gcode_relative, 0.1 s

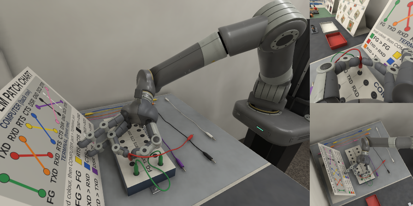R 742 184 908, 41 82 -41, 90 -44 2, 4, tips 0 -16 157, 30 115 165, 0 11 160, -30 115 166. Base. Camera 766 480 1213, -26 -85 -46, -96 29 1

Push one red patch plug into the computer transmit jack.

G91 G1 X-1.1 Y-0.2 Z-4.1 A0.0 B0.0 C1.0 S0.0
M100 (middle) 0.0 -1.8 -0.1
